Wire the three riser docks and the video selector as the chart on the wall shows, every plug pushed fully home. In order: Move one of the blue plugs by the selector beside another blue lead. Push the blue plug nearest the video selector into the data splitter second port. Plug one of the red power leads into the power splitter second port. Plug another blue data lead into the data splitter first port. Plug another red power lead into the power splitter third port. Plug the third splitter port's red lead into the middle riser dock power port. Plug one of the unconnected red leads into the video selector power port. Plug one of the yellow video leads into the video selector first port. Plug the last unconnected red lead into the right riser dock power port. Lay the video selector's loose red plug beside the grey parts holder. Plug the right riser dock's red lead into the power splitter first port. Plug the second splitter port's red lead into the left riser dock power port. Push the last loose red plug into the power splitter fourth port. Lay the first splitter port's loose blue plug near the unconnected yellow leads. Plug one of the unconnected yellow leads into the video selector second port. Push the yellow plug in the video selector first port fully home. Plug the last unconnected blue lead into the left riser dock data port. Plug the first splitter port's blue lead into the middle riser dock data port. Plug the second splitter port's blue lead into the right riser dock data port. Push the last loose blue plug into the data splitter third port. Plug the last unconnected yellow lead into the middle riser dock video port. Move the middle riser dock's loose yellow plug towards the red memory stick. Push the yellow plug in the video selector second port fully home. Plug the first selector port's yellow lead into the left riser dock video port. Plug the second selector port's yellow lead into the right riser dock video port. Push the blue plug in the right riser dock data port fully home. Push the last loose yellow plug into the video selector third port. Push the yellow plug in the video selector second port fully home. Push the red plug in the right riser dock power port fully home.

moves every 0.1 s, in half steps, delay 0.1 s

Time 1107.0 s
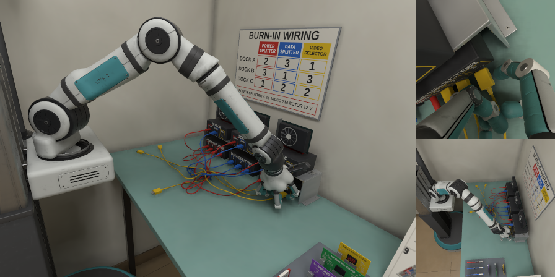C522 R572621430541584536430554453039t500528599i526495644m516522608r484522608l477496645e471500409

Ri495499502
Ri496499501l504499501
hold
hold
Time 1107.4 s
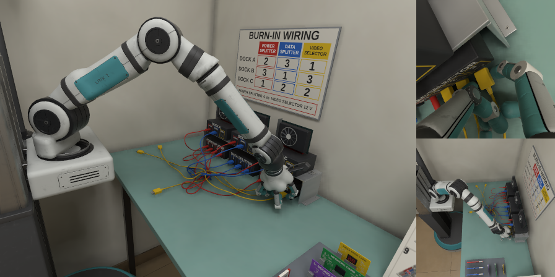C522 R572621430541584536430554453039t500528600i522494647m516522608r484522608l482494647e471500409

R498496500
R496492498
R492492495
R487496491
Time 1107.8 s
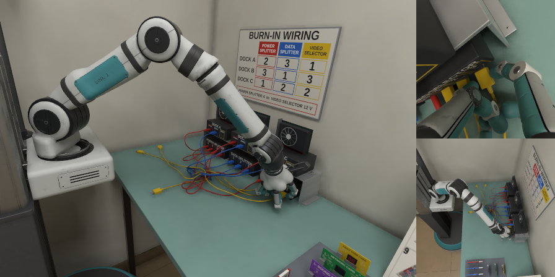C522 R572620429541584536430554453039t500528600i521493646m516522608r484522608l482494647e470499409

R485498491496502496500
R485500491489506493500
R487504493
R492508495
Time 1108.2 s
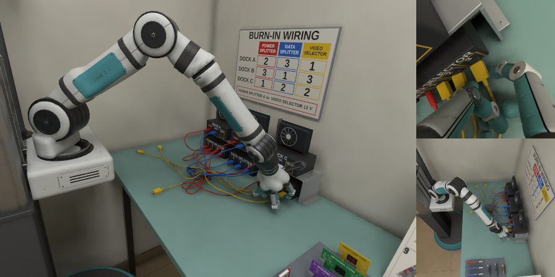C522 R569621427544584531431554452039t500528599i521493646m516522608r484522608l482494647e468497410

R496508496
R496504500
hold
R498498500
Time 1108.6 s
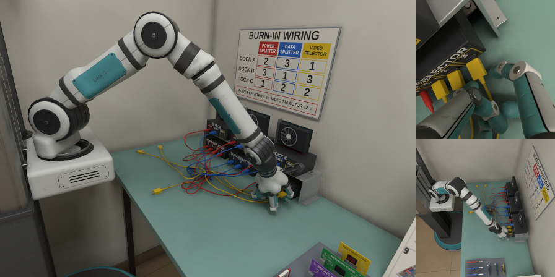C522 R569622427544584531431554452039t500528600i521493646m516522608r484522608l482494647e469497410

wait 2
R498500500
R496502500
R496502500
hold
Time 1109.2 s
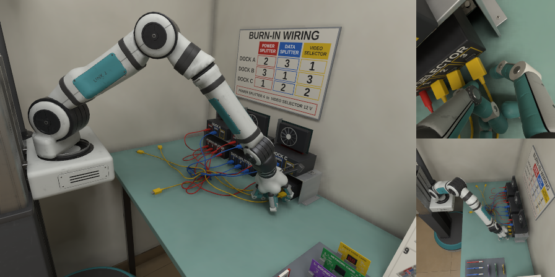C522 R568623427544584531431554452039t500528600i521493646m516522608r484522608l482494647e469498410

hold
hold
Ri491503500l509503499
hold
Ri491503500l511503498
